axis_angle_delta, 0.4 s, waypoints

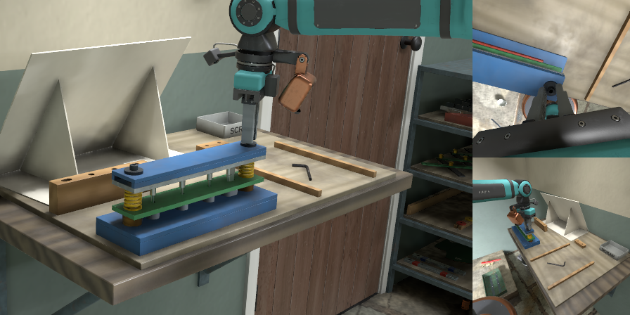R 427 350 147, 0 0 -100, 81 -59 0, 19. Base. Camera -734 896 493, 87 -39 -29, -39 -92 7

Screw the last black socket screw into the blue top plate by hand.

position: 0.0 0.0 0.0; rotation: 0.01 0.00 1.00 33.5
base: 0.0 0.0 0.0
